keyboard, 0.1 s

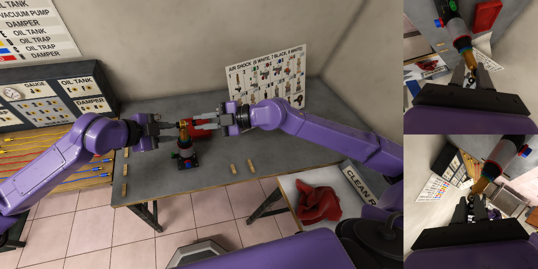R -8 407 356, -92 35 17, 14 70 -70, 19. L -93 427 332, 62 61 49, -18 -50 85, 28. Base. Camera 651, 0 80 60, 100 0 0

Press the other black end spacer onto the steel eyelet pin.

R> a3 f3 w2 x8
